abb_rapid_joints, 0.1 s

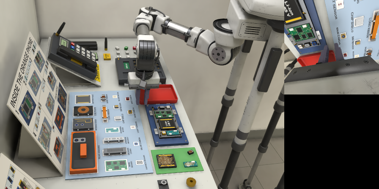R joints 32 95 -80 128 -81 95 -6, 554 198 46, 1 0 -100, 97 23 0, 20. Torso joints 579. Base. Camera 538 1168 777, 1 -81 -58, -100 -7 7
MoveAbsJ [32.0,94.5,-80.3,128.3,-80.7,95.1,-6.1], vmax, fine, tool0;
g_MoveTo 19.9;
Set_torso [578.9];
Set_base [0.0,0.0,0.0];

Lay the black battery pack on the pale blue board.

MoveAbsJ [25.2,95.5,-79.7,129.8,-79.3,94.7,2.3], vmax, fine, tool0;
g_MoveTo 59.9;
Set_base [-0.1,-0.1,0.0];
